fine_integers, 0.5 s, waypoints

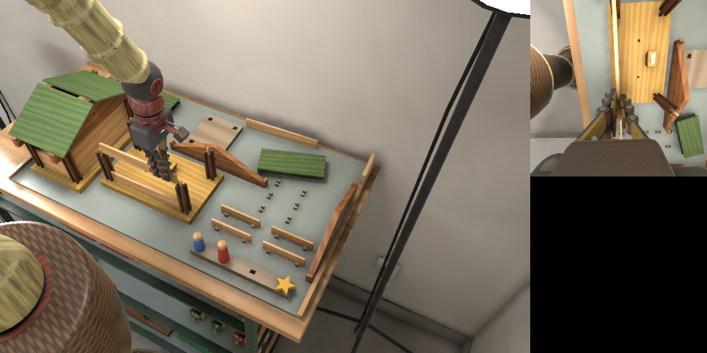R 455 98 171, -1 1 -100, 96 28 -1, 5. Base. Camera 95 -572 1025, 47 43 -77, 68 -73 0
45522,9831,17116,-18776,-24984,-10,505,0,0,0

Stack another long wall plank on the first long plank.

45485,9810,16344,-18784,-24985,-79,0,-3,-1,0
